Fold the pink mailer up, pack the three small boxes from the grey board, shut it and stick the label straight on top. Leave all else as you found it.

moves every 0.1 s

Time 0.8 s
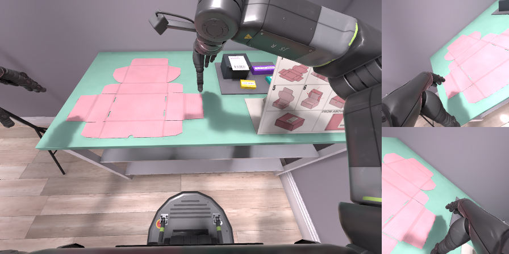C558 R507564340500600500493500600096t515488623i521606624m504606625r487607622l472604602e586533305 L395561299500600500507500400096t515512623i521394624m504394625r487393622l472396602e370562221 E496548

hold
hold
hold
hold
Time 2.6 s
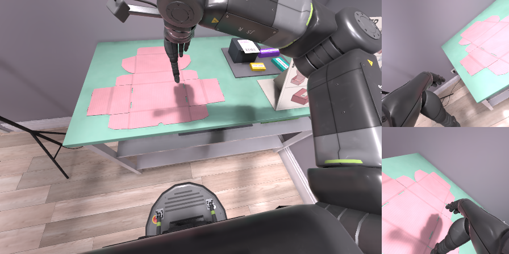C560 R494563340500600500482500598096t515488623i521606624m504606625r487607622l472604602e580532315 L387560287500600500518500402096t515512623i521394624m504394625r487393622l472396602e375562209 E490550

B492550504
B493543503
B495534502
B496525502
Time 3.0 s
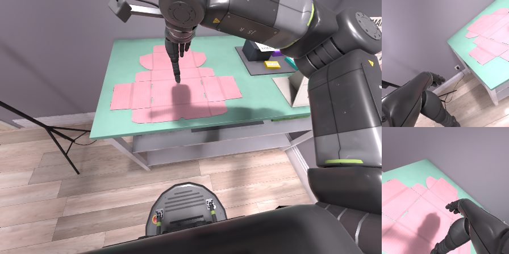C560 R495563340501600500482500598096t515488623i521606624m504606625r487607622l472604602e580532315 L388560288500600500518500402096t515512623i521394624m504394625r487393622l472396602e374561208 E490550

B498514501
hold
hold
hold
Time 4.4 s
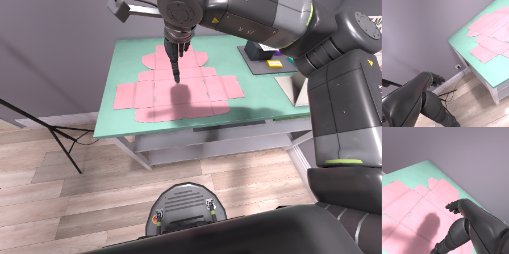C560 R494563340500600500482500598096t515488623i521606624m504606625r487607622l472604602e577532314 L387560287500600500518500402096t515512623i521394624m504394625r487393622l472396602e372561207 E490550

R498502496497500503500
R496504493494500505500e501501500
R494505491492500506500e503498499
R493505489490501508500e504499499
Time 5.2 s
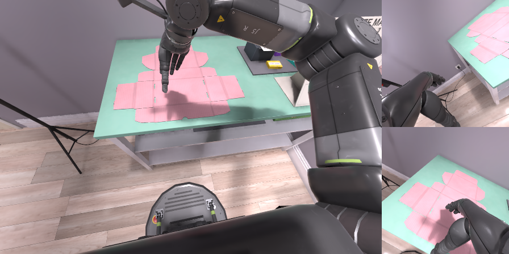C560 R486568329476592469483527595096t515488623i521606624m504606625r487607622l472604602e579534314 L387560288500600500518500402096t515512623i521394624m504394625r487393622l472396602e372561207 E490550

R484500477478505516500e507503499
R483495477475507517500e507504499
R483491477473509518500e508506499
R483485479471511519500e507506499
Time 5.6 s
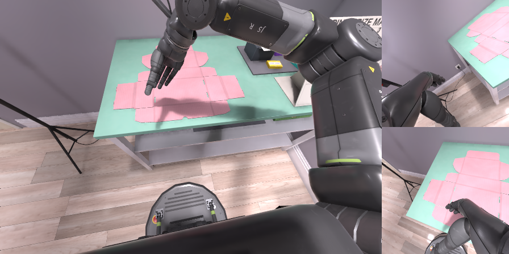C560 R477565318451566443482556581096t515488623i521606624m504606625r487607622l472604602e582536313 L387560287500600500518500402096t515512623i521394624m504394625r487393622l472396602e372561207 E490550

R483479482468512519500e507507499
R483473486465514520500e509505498
R484468492463516520500e509505498
R487463501460518520500e509506498
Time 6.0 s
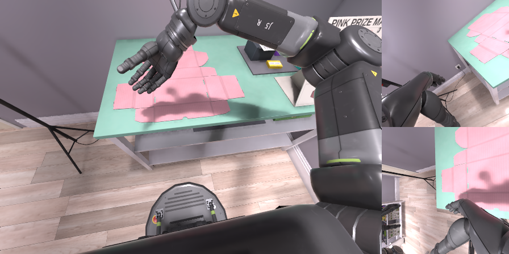C560 R469553313428523435478581553096t515488623i521606624m504606625r487607622l472604602e586538313 L387560287500600500518500402096t515512623i521394624m504394625r487393622l472396602e372561207 E490550

R490460510458520519500e509507498
R494459520456521519500e510507497
R499460530454522519500e510507497
R504464542451523518500e510508497
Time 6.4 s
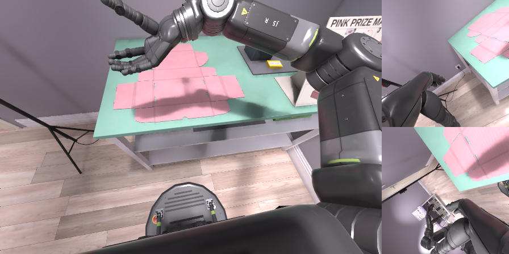C560 R465532325413461471459591498096t515488623i521606624m504606625r487607622l472604602e590540312 L387560287500600500518500402096t515512623i521394624m504394625r487393622l472396602e372561207 E490550

R511470552450524517500e510508497
R517478559449524517500e511507496
R524488564447525517500e512507495
R530500566447525517500e511508495
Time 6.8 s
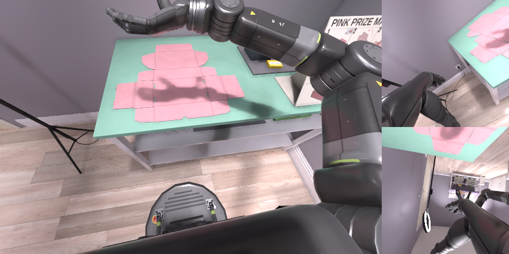C560 R473524353427445540432560457096t515488623i521606624m504606625r487607622l472604602e594543310 L387560287500600500518500402096t515512623i521394624m504394625r487393622l472396602e371561207 E490550

R537512567446525517500e511508495
R541523565447525516500
R547530564447528517500
R549531558451530516500e505505498
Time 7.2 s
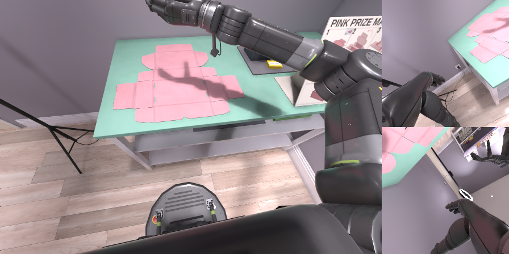C560 R492536383463485592407506464096t515488623i521606624m504606625r487607622l472604602e598545308 L387560287500600500518500402096t515512623i521394624m504394625r487393622l472396602e371561207 E490550

R548527548458531514500e502503499
R546520538465530511500e498500501
R543512529471528508500e495498502
R540512520473526506500e494498503
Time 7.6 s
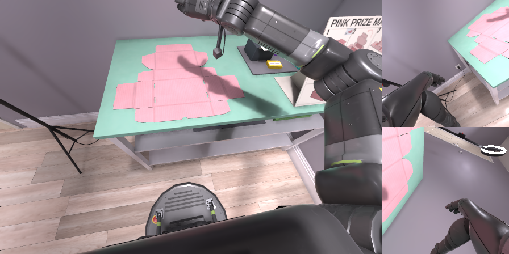C560 R512547399503531595402484508096t515488623i521606624m504606625r487607622l472604602e598546308 L387560287500600500518500402096t515512623i521394624m504394625r487393622l472396602e371562207 E490550

R536512512475524505500e492497504
R534513505475523505500e492497504
R531512498476521505500e493497503
R531515493475519505500e495498502
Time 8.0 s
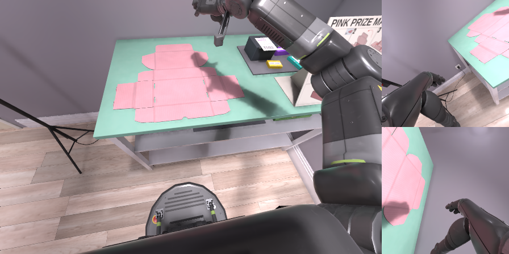C560 R527555400527564572411487544096t515488623i521606624m504606625r487607622l472604602e596545309 L387560287500600500518500402096t515512623i521394624m504394625r487393622l472396602e371562207 E490550

R531517489474519506500e497498501
R533521485473519508500e500499500
R536523483471519511500e504501498
R538523482471519513500
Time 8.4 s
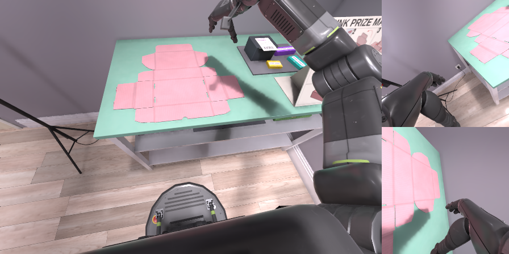C560 R541565393531590532428500569096t515488623i521606624m504606625r487607622l472604602e596545309 L387560287500600500518500402096t515512623i521394624m504394625r487393622l472396602e372562207 E490550

R536522481473518514500
R531518483477517514500
R526514485480514513500
R522509487483512512500
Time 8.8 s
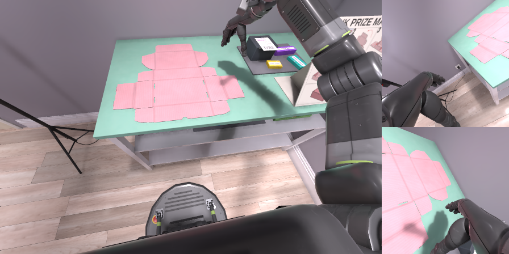C560 R552573384515599495444513582096t515488623i521606624m504606625r487607622l472604602e600547307 L387560287500600500518500402096t515512623i521394624m504394625r487393622l472396602e371562207 E490550

R518507488486510510500
R514505490489508508500e507500496
R511503492492506506500
R508501494494504505500
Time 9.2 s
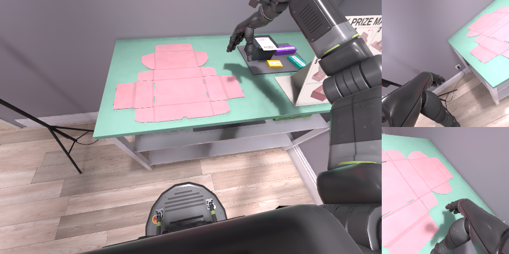C560 R557575380504598480451519585096t515488623i521606624m504606625r487607622l472604602e603547305 L387560287500600500518500402096t515512623i521394624m504394625r487393622l472396602e371562207 E490550

R505500496496502503500
hold
hold
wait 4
R501498499
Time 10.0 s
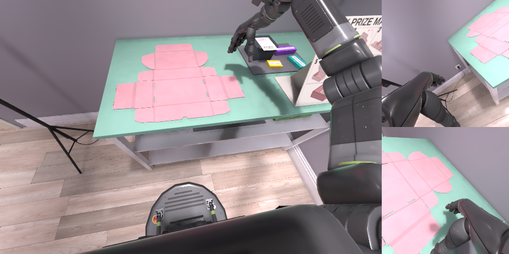C560 R558575380501597477452521585096t515488623i521606624m504606625r487607622l472604602e603548305 L387560287500600500518500402096t515512623i521394624m504394625r487393622l472396602e371561207 E490550

hold
hold
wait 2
L501500500500500499500
L500502502500500498500
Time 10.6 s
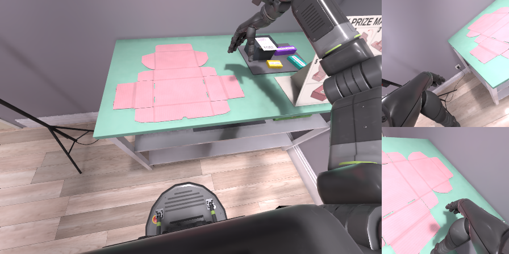C560 R558575380501597477452521585096t515488623i521606624m504606625r487607622l472604602e603547305 L387560288501600500518500402096t515512623i521394624m504394625r487393622l472396602e371562207 E490550

L500504505500500496500e501506505
L500506508500501495500e501509507
L500508511500501493500e501510508
L502512514500501492500e502512511
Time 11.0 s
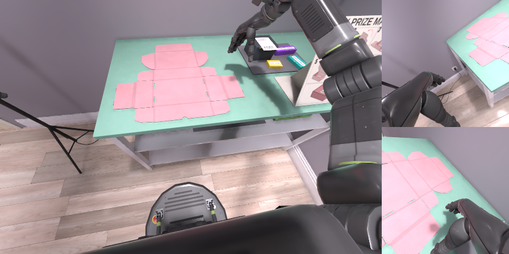C560 R558575379501597477452521585096t515488623i521606624m504606625r487607622l472604602e603547305 L387563292510600499517498401096t515512623i521394624m504394625r487393622l472396602e372564209 E490550

L504513517500502491500e503513515
L506514520499502490500e504515519
L508515524499503490500e504514522
L512516528499504490500e505513525
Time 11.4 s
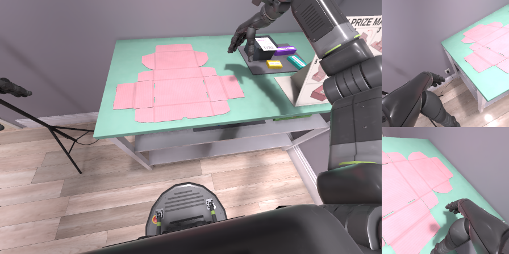C560 R558575380501597477452521585096t515488623i521606624m504606625r487607622l472604602e603547305 L390570301524597497512494401096t515512623i521394624m504394625r487393622l472396602e373570217 E490550

R501499499 L516515531499505490500
L521514534499506490500
L525514537498507492500e508507535
L529513538498507493500e508501537
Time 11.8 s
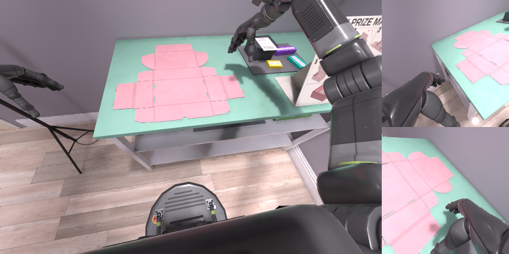C560 R558575379501597477452521585096t515488623i521606624m504606625r487607622l472604602e604547305 L400577316536593491502490401096t515512623i521394624m504394625r487393622l472396602e376574231 E490550

L532510538498507495500e510497538
L535507538498508497500e512494540
L536504537498508499500e513489540
L535503535498508501500e513486539
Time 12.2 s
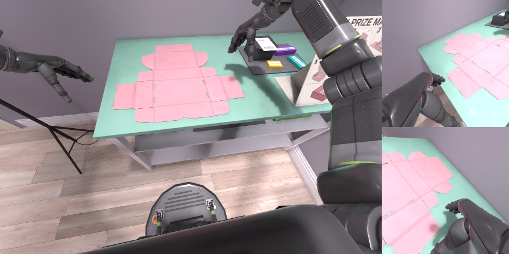C560 R558575379501597477452521585096t515488623i521606624m504606625r487607622l472604602e604548305 L414580332538591483489486402096t515512623i521394624m504394625r487393622l472396602e380572247 E490550

L534501533498507503500e514482537
L532499531499506505500e515479535
L529497528499505507500e515476532
L524496524500505508500e515475528
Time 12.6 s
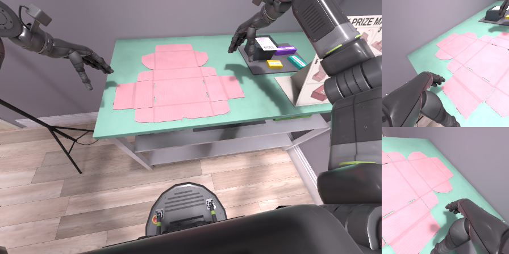C560 R558575379501597477452521585096t515488623i521606624m504606625r487607622l472604602e604547305 L426580345529593477482482403096t515512623i521394624m504394625r487393622l472396602e386563262 E490550

L519494522500504509500e515474525
L515492519501503509500e514474521
L512493517501502509500e513476518
L508492514501501508500e512478515
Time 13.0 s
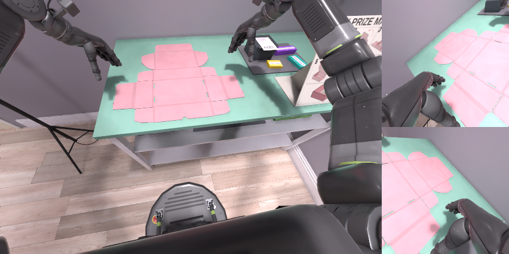C560 R558575379501597477452521585096t515488623i521606624m504606625r487607622l472604602e604547304 L432578353516596476480480404096t515512623i521394624m504394625r487393622l472396602e392552271 E490550

L505492512501500507500e511481512
L503492509501500506500e510483509
L502493506501500505500e508487507
L501495504501500504500e506493505
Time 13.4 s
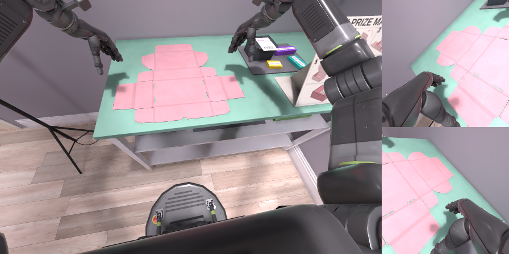C560 R558575379501597477452521585096t515488623i521606624m504606625r487607622l472604602e604547304 L433575357508597477481479404096t515512623i521394624m504394625r487393622l472396602e396545275 E490550

L500497502e503497502
hold
hold
hold
hold
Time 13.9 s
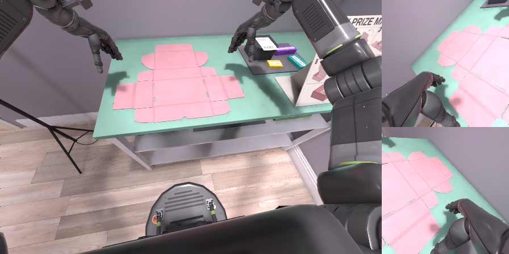C560 R558575379501597477452521585096t515488623i521606624m504606625r487607622l472604602e604547304 L433575358507597477482479404096t515512623i521394624m504394625r487393622l472396602e396544275 E490550

hold
hold
L500498498
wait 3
R500512497 L499513498
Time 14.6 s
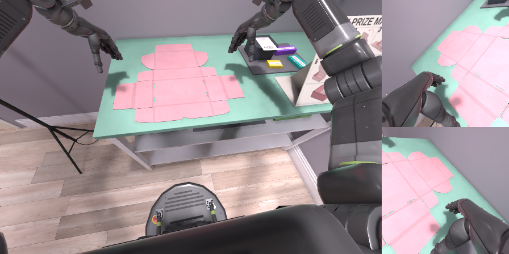C560 R558575379501597477452521585096t515488623i521606624m504606625r487607622l472604602e604547304 L433574357507597477482479404096t515512623i521394624m504394625r487393622l472396602e396544275 E490550

R500526495501501500500 L499526497
R500534494 L499534497
R500532495 L499533498501501500500
R500531495 L499533497
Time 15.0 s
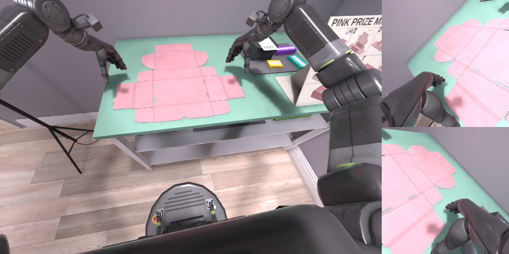C560 R558588377501597477453520586096t515488623i521606624m504606625r487607622l472604602e607554302 L432587357506597478481479404096t515512623i521394624m504394625r487393622l472396602e394550273 E490550

R500529494 L498531497
R500518496 L499519498
R500506498
L500499499
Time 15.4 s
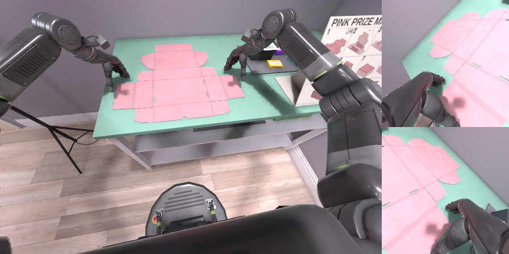C560 R558596376501597477453520586096t515488623i521606624m504606625r487607622l472604602e609558300 L432596356506597478481479404096t515512623i521394624m504394625r487393622l472396602e393555272 E490550

hold
R499498499
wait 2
R499498499
R498498499
hold
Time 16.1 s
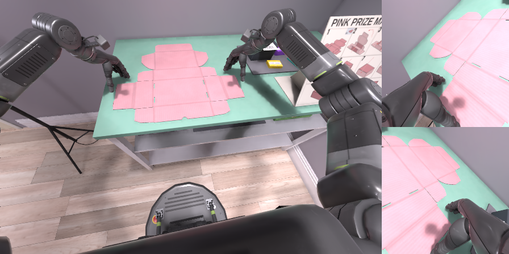C560 R558596376501597477453520586096t515488623i521606624m504606625r487607622l472604602e608558301 L432596356506597478481479404096t515512623i521394624m504394625r487393622l472396602e393555272 E490550

hold
hold
R500500499 L500500499
R500502499 L500502499
R500504499 L500504498
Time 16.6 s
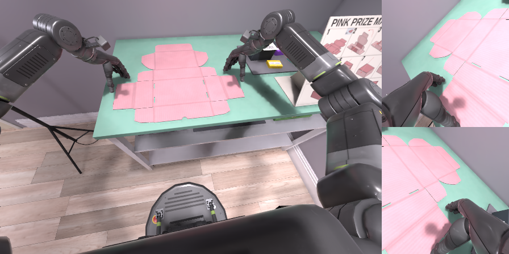C560 R557597376501597477453520586096t515488623i521606624m504606625r487607622l472604602e608558301 L432597356506597478481480404096t515512623i521394624m504394625r487393622l472396602e393555272 E490550

R500504499 L500505498e500499500
R500504498 L500505498
R500504498 L500504499
R500504498 L499504499
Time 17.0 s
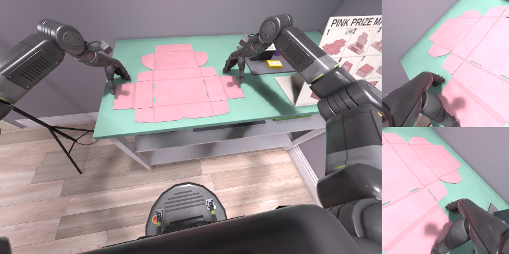C560 R558599376501597477453520586096t515488623i521606624m504606625r487607622l472604602e609559300 L432599356506597478481480404096t515512623i521394624m504394625r487393622l472396602e393555272 E490550

R500504499 L499504498
R500499499 L500499499
hold
hold
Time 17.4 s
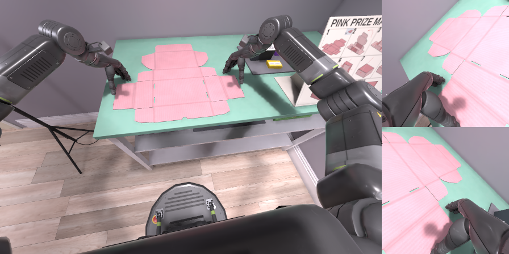C560 R558600376501597477453520586096t515488623i521606624m504606625r487607622l472604602e609559300 L432599356506597478481480404096t515512623i521394624m504394625r487393622l472396602e393556272 E490550

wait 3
R499498498 L499499497
R500499493 L500500492
R501500486 L501501486
R501500478 L500501477
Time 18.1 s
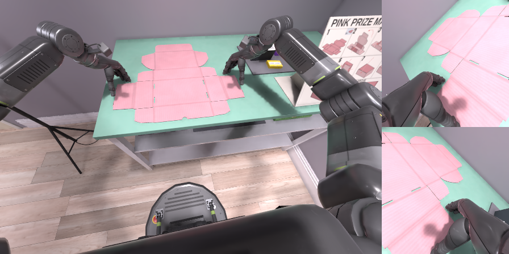C560 R558600374501597478453520586096t515488623i521606624m504607625r487607622l472604602e611560298 L432600354506597479481480404096t515512623i521394624m504392625r487393622l472396602e391556269 E490550

R499500472 L499501469500499500500
R496500464 L497501460
R495500456499499500500 L496500452499499500500m500503501
R495500450499498500500m500498501 L495500445
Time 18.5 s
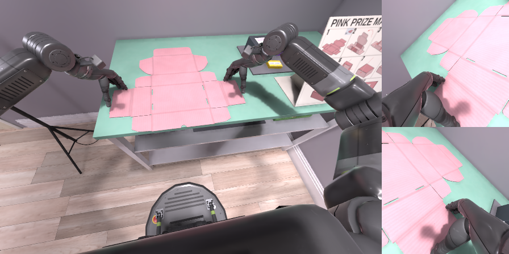C560 R557600362501598478453520586096t515488623i521606624m504608625r487607622l472604602e619560291 L432600341506598480482481403096t515512623i521394624m504392625r487393622l472396602e382557258 E490550

R495500449 L495501444498499500500e477495459
R495500452 L496501447m500503501
R495500459499499500500m501497501 L497501455
R496500468m501497500 L497501464m500504501
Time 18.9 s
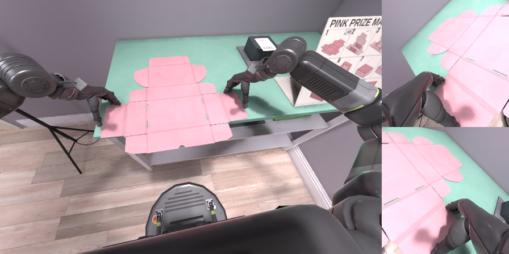C560 R555600341501598479451519585096t515488623i521606624m504607625r487607622l472604602e627559282 L430600318506598480483481403096t515512623i521394624m504392625r487393622l472396602e374555242 E490550

R497500477 L497501474499499500500
R499500487 L499501485
Lm500504501
L500501498
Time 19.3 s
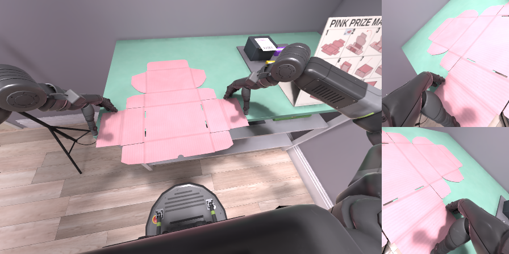C560 R554600334501598478451520585096t515488623i521606624m504606625r487607622l472604602e629558279 L429600311506598480484481403096t515512623i521394624m504393625r487393622l472396602e372554236 E490550

Lm500505501
Rm500499501
R500500498 L500501497
R501500495 L500501495
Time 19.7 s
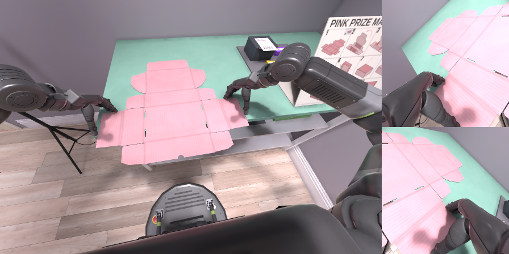C560 R554600334501598478451520585096t515488623i521606624m504606625r487607622l472604602e629558279 L429600311506598480484481403096t515512623i521394624m504394625r487393622l472396602e372554236 E490550

R501500494m500499501 L501501493
R501500494 L501501493
R501500496 L501501495
hold
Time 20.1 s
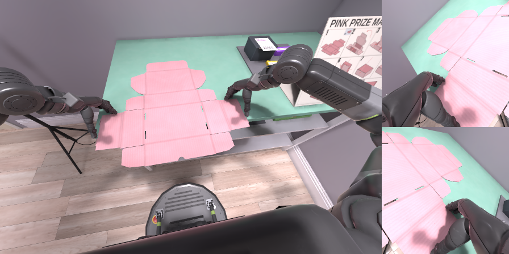C560 R554600333501598478451519585096t515488623i521606624m504608625r487607622l472604602e630558278 L430600309506598480484481403096t515512623i521394624m504394625r487393622l472396602e372554234 E490550

Rm500496501
Lm500504501
Rm500496500
L500500499
R500496499e499496500 L500496499e501499501
